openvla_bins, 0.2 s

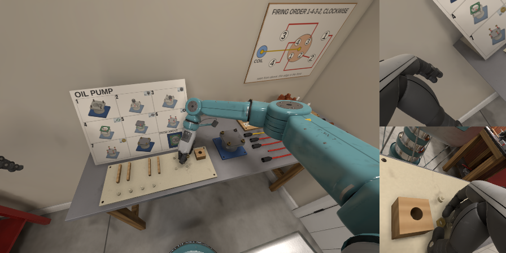R -11 134 556, 0 71 70, -47 62 -63, 11, tips 17 28 107, 18 65 107, 7 44 74. L -473 154 314, 0 71 70, 25 68 -69, 96, tips 15 12 123, 21 -106 124, 4 -106 125. Base. Head -14 44. Camera 481, 0 -71 -70

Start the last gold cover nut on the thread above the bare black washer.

128 128 128 128 128 128 11 128 131 128 128 125 128 128 128 128 128 128 128 128 128 128 255 128 128 128 128 128 128 128 128 128 128 128 128 128 128
